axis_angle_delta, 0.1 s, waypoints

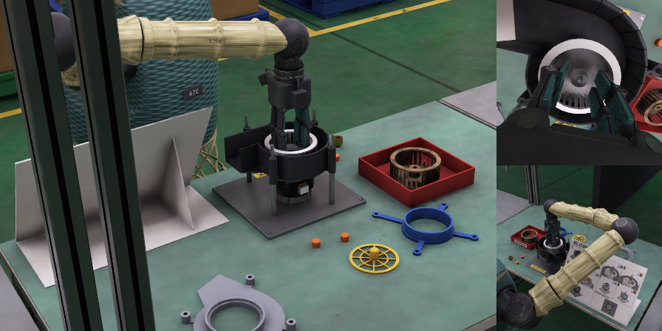R 623 -45 154, 0 0 -100, 22 98 0, 43. Base. Camera 1816 -1129 987, -68 55 -49, 65 76 -4

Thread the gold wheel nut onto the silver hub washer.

position: 0.0 0.0 4.0; gripper: 3.4
base: 0.0 0.0 0.0
